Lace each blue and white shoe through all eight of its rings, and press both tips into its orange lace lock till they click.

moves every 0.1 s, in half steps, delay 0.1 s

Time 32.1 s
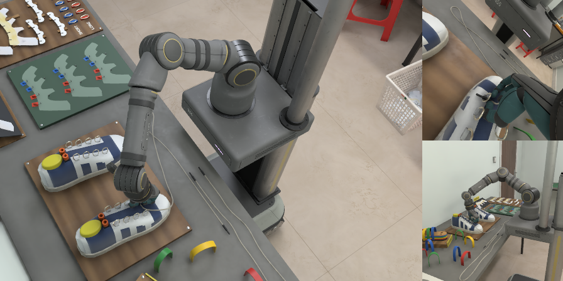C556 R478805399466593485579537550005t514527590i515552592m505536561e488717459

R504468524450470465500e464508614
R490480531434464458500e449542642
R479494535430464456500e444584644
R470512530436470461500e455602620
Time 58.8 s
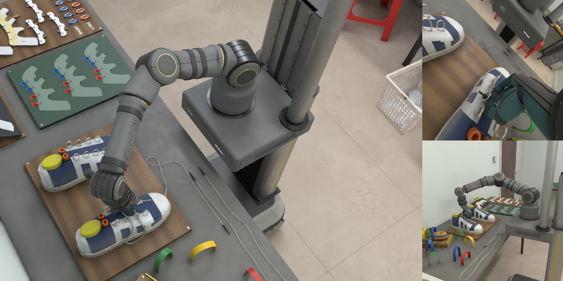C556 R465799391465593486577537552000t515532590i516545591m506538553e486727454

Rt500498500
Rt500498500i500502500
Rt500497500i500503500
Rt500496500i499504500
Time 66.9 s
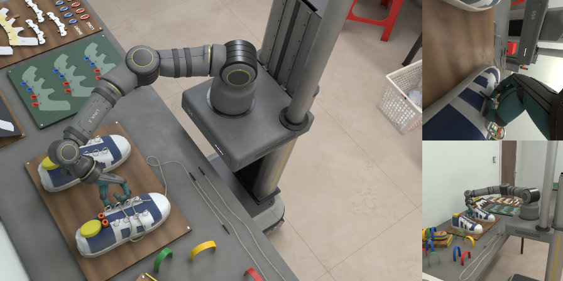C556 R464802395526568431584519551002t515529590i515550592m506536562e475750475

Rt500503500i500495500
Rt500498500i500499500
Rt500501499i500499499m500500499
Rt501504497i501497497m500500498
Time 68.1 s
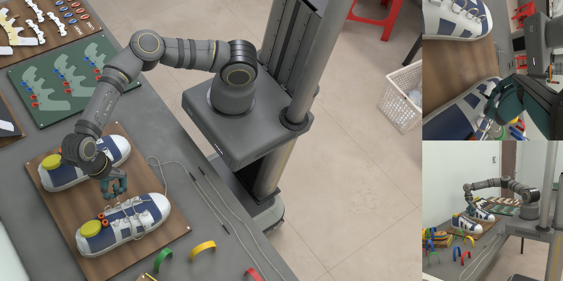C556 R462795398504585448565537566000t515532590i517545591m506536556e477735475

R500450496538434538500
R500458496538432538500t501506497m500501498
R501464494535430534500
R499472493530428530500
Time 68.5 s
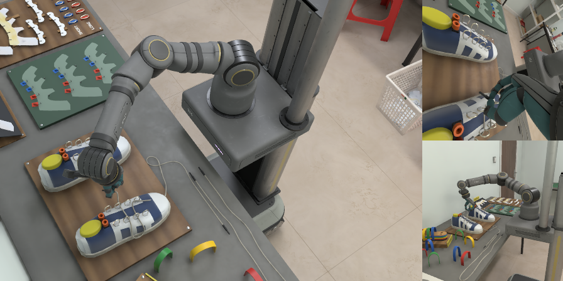C556 R461787398499595469525530592000t515532590i517544591m506537554e482727463

R498478490527426526500
R498482486525424523500e529470472
R497484483525422523500
R498486481523422522500
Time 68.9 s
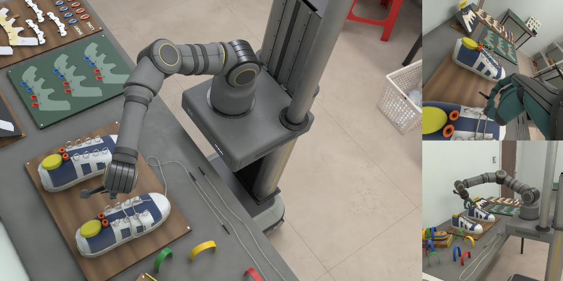C556 R461784396495598483478515596000t515532590i517544591m506538553e487722456

R496486480523422522500
R497488479523422522500
R497490479523422522500
R498494481523422522500
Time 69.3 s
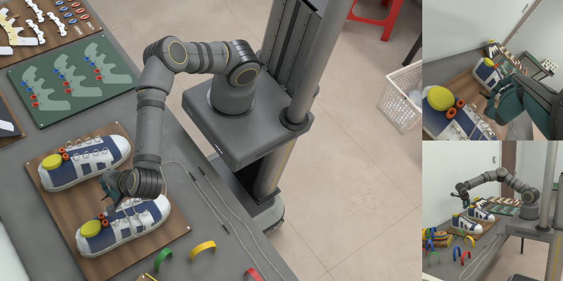C556 R460781393487599493435497576000t515532590i517544591m506538553e491717454

R499496484523422522500
R501498489526420525500
R502500490528416529500
R503504493529412533500e514466531
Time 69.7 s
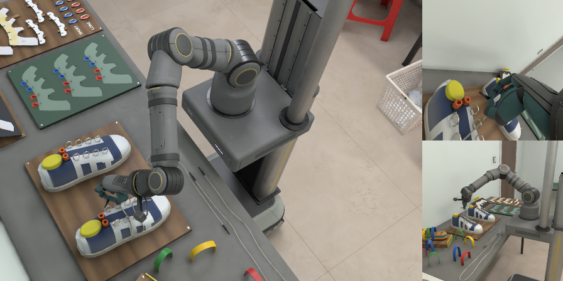C556 R460781391477597498412480543000t515532590i517544591m506538553e494712456

R505508494530408536500e513466537
R504512495530408536500e511470538
R504514495527414532500
R504516497521430525500
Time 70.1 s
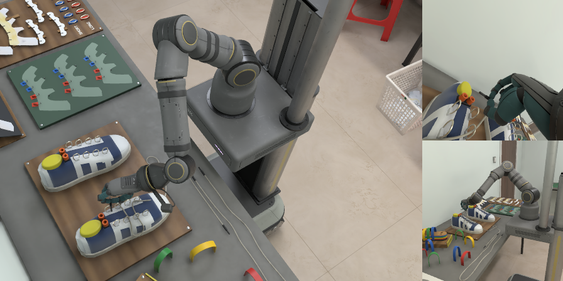C556 R460782389456590496412456480000t515532590i517544591m506538553e496706462

R501520498515448520500
R498530499509470513500
R495538497504486506500
R496532498
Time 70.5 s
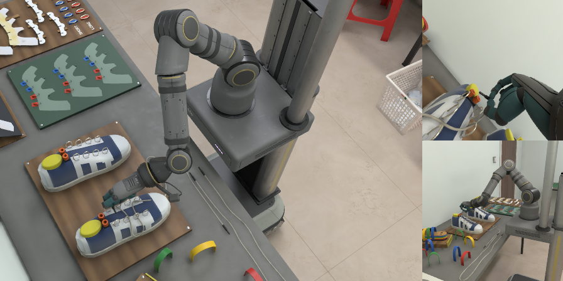C556 R460786389448585490428450452000t515532590i517544591m506538553e497704465

R496518498
Rt502507497
hold
hold
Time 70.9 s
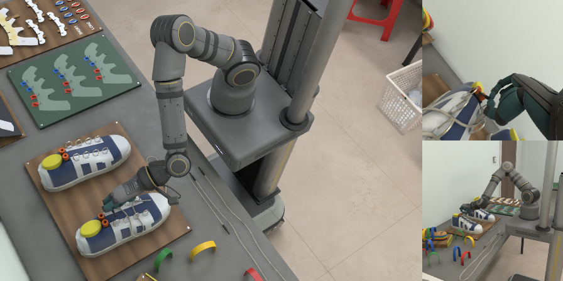C556 R460789388448585490428450451000t515532590i517545591m506538553e495707463

hold
hold
hold
R500510500493506501500
R502522496486510502500
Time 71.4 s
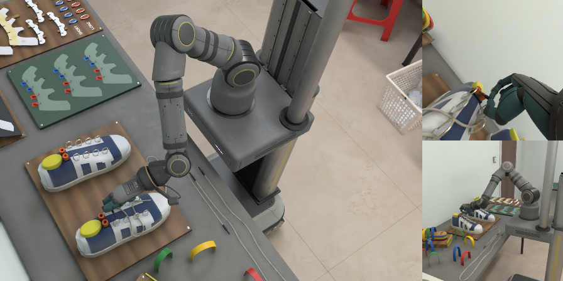C556 R459789388448585490428450452000t515532590i517545591m506538553e495707463

R505524489481506498500
R508518482481498493500
R509510480481490489500e484514510
R509508480481486489500
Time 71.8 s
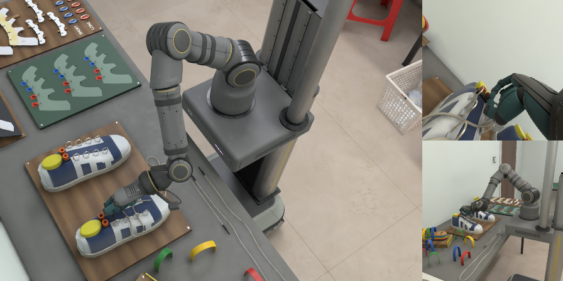C556 R460793386448584484426446458000t515532590i517545591m506538553e492711461

R505508485483486490500
R504508486486488491500t502505497i500495497
R502504492490494493500t501502499i500498499
Rt500499500i500501500
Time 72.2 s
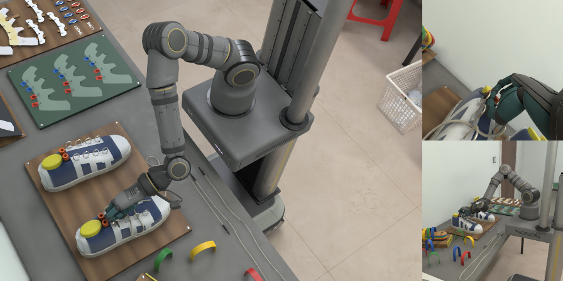C556 R462794383455585472426447458000t515532590i517545591m506538553e490713463

Rt500499500
Rt500498500i500502500
Rt500497500i500503500
Rt500496500i500504500
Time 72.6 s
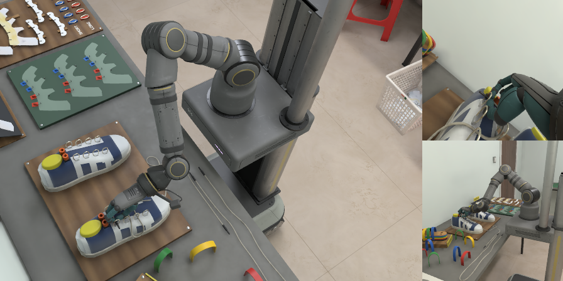C556 R462795382457585469426447459000t515531590i517546592m506538553e490713464

Rt500496500i500504500
Ri500502500
Rt500499500
R501498503
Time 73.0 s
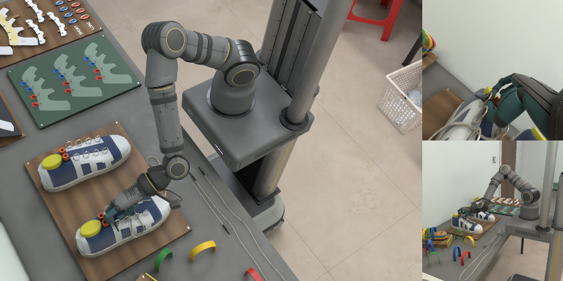C556 R462795382457585469426447459004t515527590i517550591m506538553e490713464

R506486507503500499500
R510474511511502501500
R512468508538506500500
R512472497565514502500i499501500m500499502e542472462
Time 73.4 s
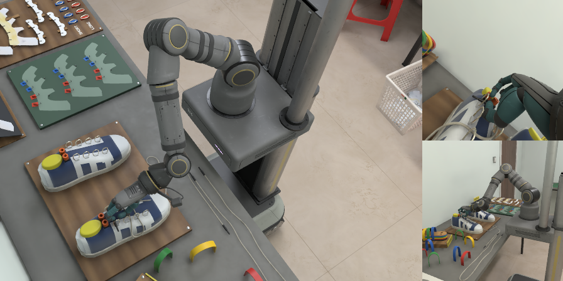C556 R463792383457586472426449457004t515527590i517550591m506538553e491711464

R518482480579522511500m500500505e539502421
R522496466578528523500i499501500m500499506e532540389
R520516463569528532500i498501500m500499506e528570374
R514530465555526533500m500500505
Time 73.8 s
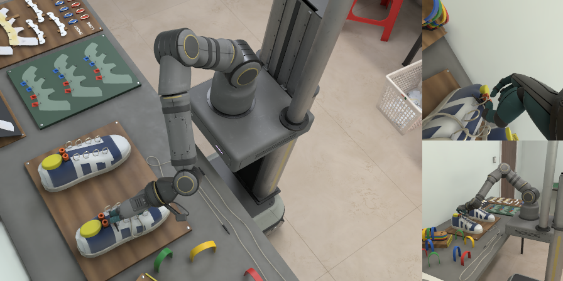C556 R466789381448584516423463448004t515527590i516551591m506537558e497709454

R507526477535518523500
R502514490
R498504499505502504500
R498500504
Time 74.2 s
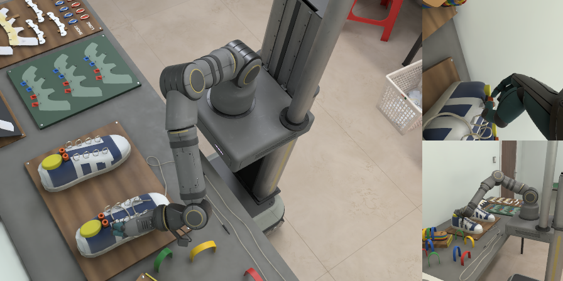C556 R467793378441571538423463448005t515527590i515552591m506537562e502721438

hold
hold
hold
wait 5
R490510502497508496500
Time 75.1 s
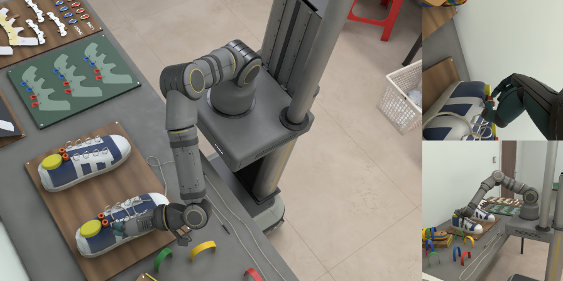C556 R467793378441571538423463448005t515527590i515552591m506537562e502721438

R481518502495514496500
R479524503495514496500
R482518505
R490512507
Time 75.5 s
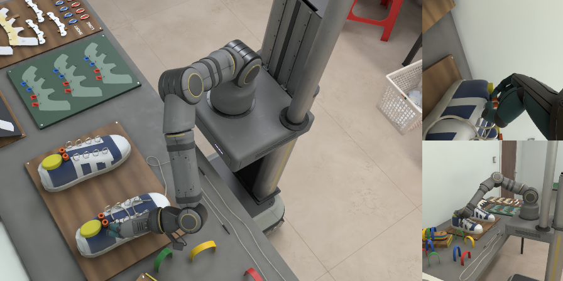C556 R465796378444573540419464453005t515527590i515552591m506537562e501724437

hold
hold
Rt499503500i500497500
Rt500505500i501495500
hold
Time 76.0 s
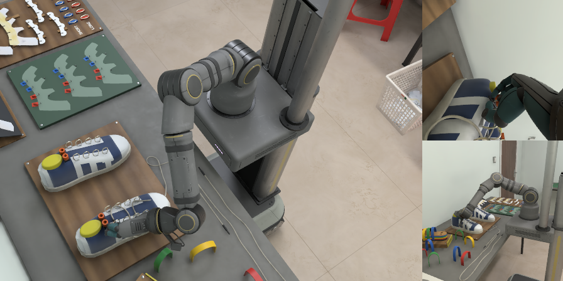C556 R464797379445573540419464454005t515527590i515552591m506537562e500724437

Ri501495500
Rt500503500i501495500
Ri500495500
Rt500499500i500500499
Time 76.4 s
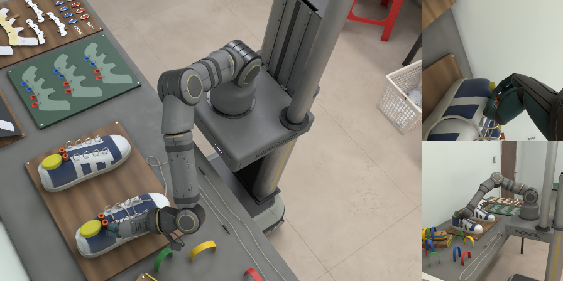C556 R464797379445573540419464454000t515531590i516546592m506537562e501724437

Rt500501498i500498498m500500499
Rt501504497i501496497m500500497
Rt501506496i501495497
Rm500500497
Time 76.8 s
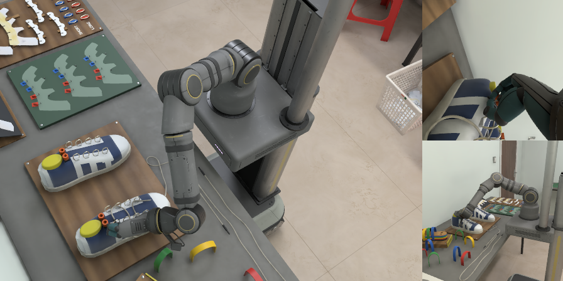C556 R464797379445573540419464454000t515532590i516544591m506537561e501724437

R502504496504498497500t501506498i501495498m500500497
R505512494508496493500t500505498
R507518490512494488500m500500497
R509522491514494484500t500506498i500494497
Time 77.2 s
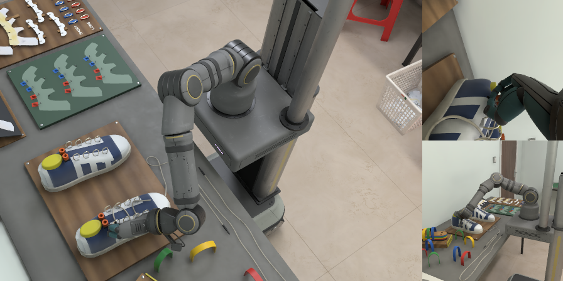C556 R464798378446573541419466453000t515533589i517543591m506537557e501725437

R506526492514494480500m500500498
R504528495513494477500m500500498
R501526498510494478500
R500522500507494481500t501503499i500497499
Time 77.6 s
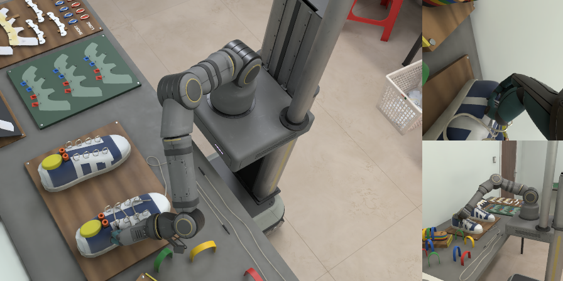C556 R466802377452575545418479448000t514533590i516543591m506537555e500727436

R500512500503496488500t500501499i500499499
Rt500499500i500501500m500500501
R499500502501500498500i500501500
R499500502t500498500i500502500
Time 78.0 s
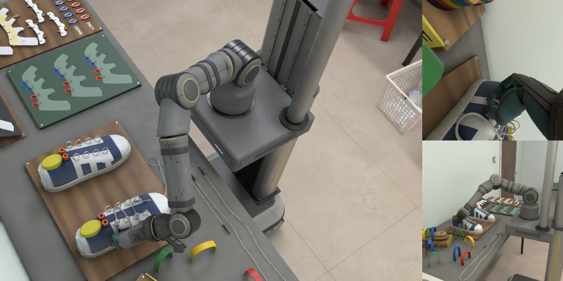C556 R466805376457577547417488445000t514532590i516544592m506537554e499728437

Rt500497500i500503500
Rt500495500i499507500m500500501
Rt501497500m500500504
Rm500500505
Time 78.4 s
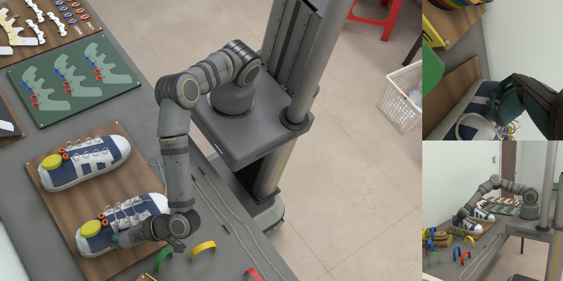C556 R466805376457577547417488445000t514529590i516547592m506537555e499728437

Rm499500505
R500498500m499500504
R504492495501500507500m500500502
R509484491505500513500
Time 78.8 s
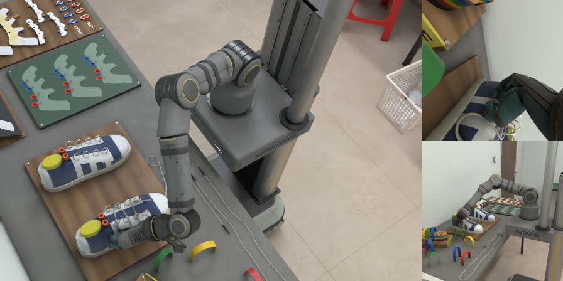C556 R466805376457577547417488445004t515527590i515552592m505537561e499728437

R507472494505500513500m500500501
R501466503
R495464511
R493468514
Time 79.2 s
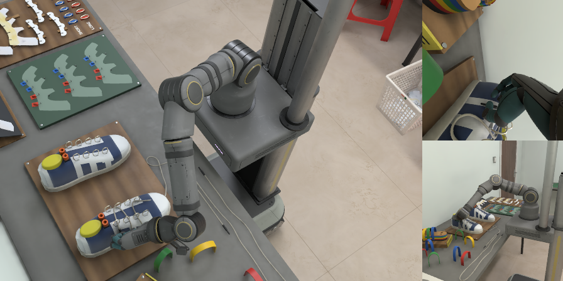C556 R467802375453573549418484445004t515527590i515552592m505537562e501727435

R495478511
hold
hold
hold
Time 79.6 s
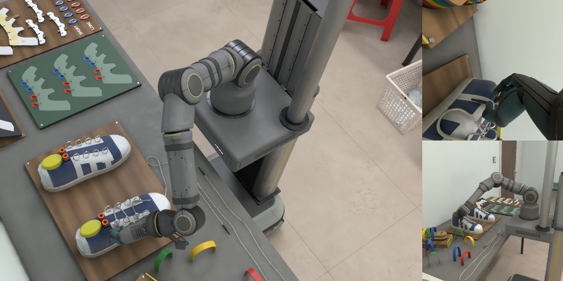C556 R467797377452573549418484445004t515527590i515552592m505537562e501724437

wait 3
R511474505490498489500
R525450507479498479500e485450550
R549438518468496469500
R571450533465496466500
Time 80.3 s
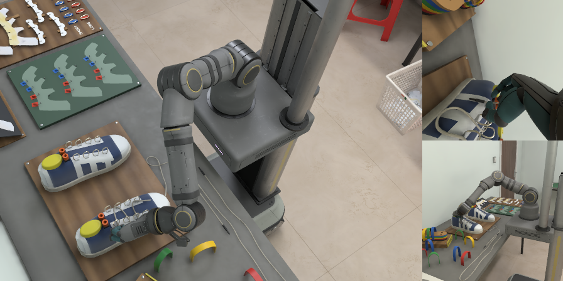C556 R467796377454576546418485445004t515527590i515552592m505537562e500720440

R603466553464496463500
R628478567465496461500e511424589
R638494565467498462500e513440577
R630512552470498466500e511462556
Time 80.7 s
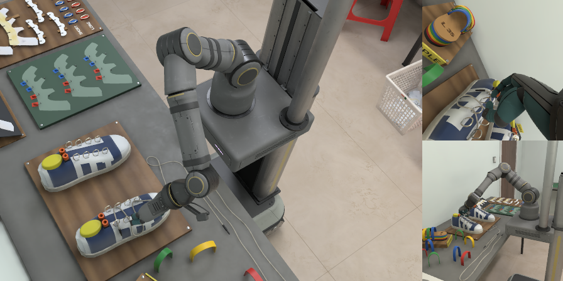C556 R484788384473593525417491445004t515527590i515552592m505537562e499707455

R625538534470498466500e503486526
R623560520471498469500e495506497
R626578513477498474500e492526461
R626586510484498482500t500499500i500501500e498542428
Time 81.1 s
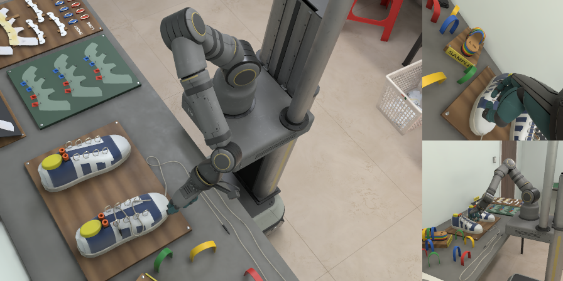C556 R507793391491599507417497445004t515527590i515552592m505537562e500703462

R619590510492498489500e509556405
R607592508e518564396
R585586507e522566406
R562574505
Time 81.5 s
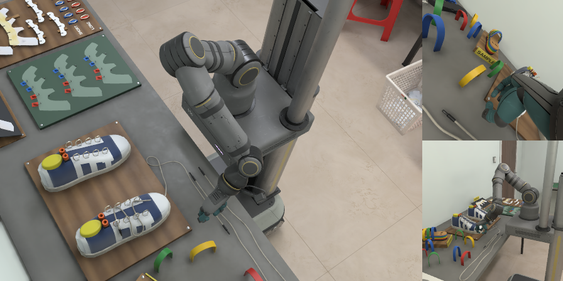C556 R528808392500600500417500444005t515527590i515553592m505537562e501711447

R533546505
hold
R501504503
hold
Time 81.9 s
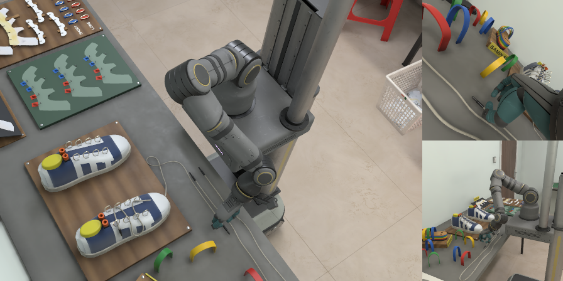C556 R536818393500600500417500444005t515527590i515553592m505537562e505719437

hold
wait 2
R499514502
R499528502
R502536501
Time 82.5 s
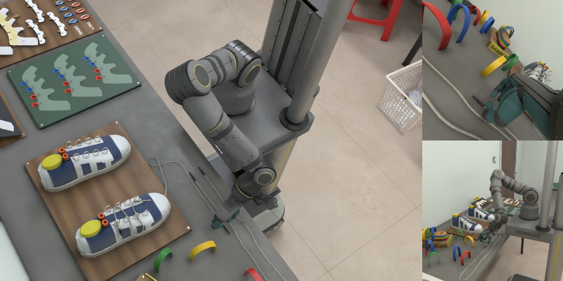C556 R537819393500600500417500444005t515527590i515553592m505537562e505719437

R499532502
R499524502
R499518502t500503500i500497500
Rt500505500i500495500
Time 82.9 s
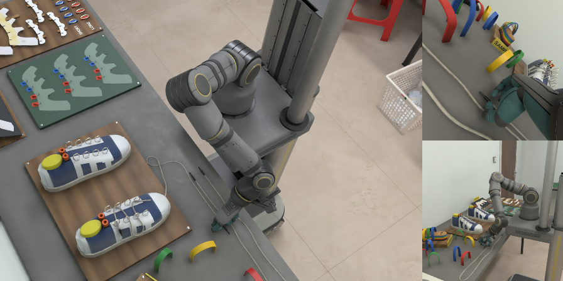C556 R537825393500600500417500444005t515527590i515553592m505537562e505723434

hold
R499502502i501495500
Rt500503500i501495500
hold
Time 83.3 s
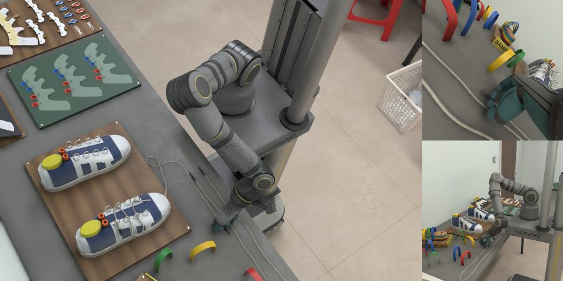C556 R537825393500600500417500444000t515531590i516547591m505537562e506724434

Rt500499500i500499500
Rt500502498i500497498m500500499
R497500501500498500500t500504498i500496498m500500497
R499492502
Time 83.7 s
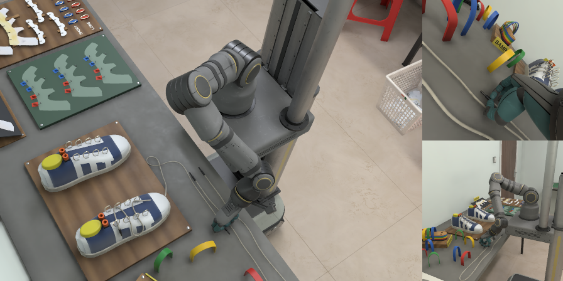C556 R537825393500600500417500444000t515531590i516545591m505537562e506724434

R497480501m500500497
R496464503m500500497
R489448504502500501500e491464529
R472428513505500503500m500500497e485446550
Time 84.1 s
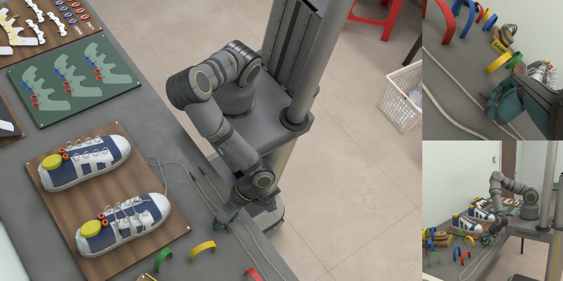C556 R537822393500600500418500443000t514532590i516545592m505537558e505722435

R449412525510500507500e481430573
R425404538513500510500e484418594
R409408548516502512500m500501498e492418607
R393426554516504514500e496430608
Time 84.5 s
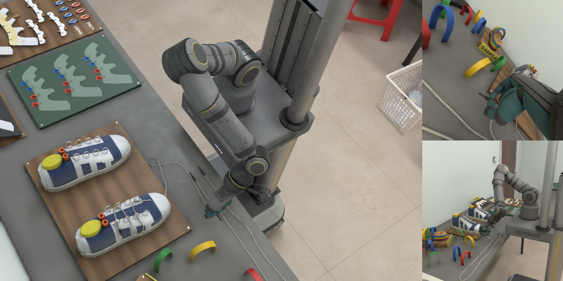C556 R528807398496600505418499443000t514532590i516545592m505537556e502711446

R380446554515508516500e499446601
R368468551510508516500
R362482544507510519500
R366492526498506523500
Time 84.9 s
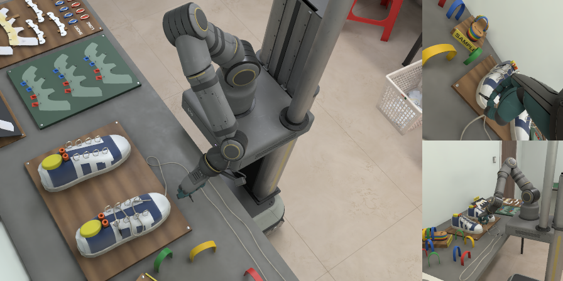C556 R507798406487598513416496447000t514532590i516545592m505538554e502700464

R377494502488502530500e492502516
R390490475482496534500e484512497
R403484457477494535500e477520487
R424484455479492530500
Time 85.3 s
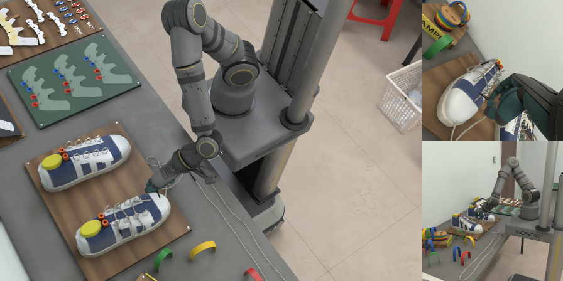C556 R485796406471596507417479448000t514532590i516545592m505538554e501699470

R445490463483492523500
R468510478
R487530490495498506500
R497530496
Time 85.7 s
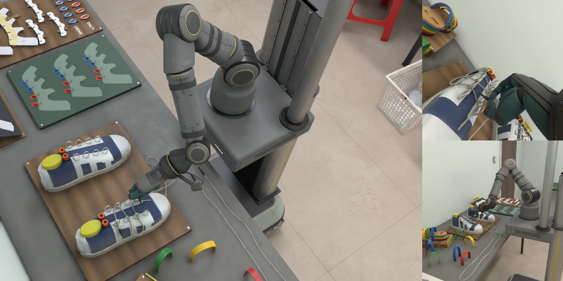C556 R476796400460592498423465448000t514532590i516545592m505538554e498702467

R501518498499500502500
hold
hold
R499500502
hold
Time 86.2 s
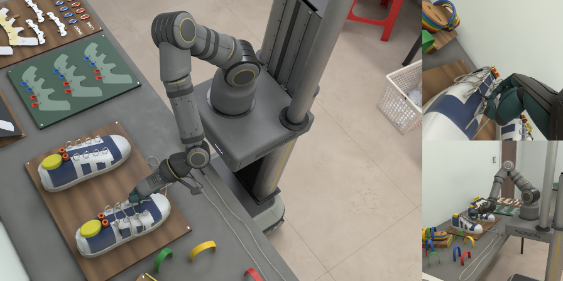C556 R476799400459591497423463448000t514532590i516545592m505538554e495706464

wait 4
R502510501485504491500
R507520499472506485500
R511522492468504483500e474524514
R514516484476498486500e476524509
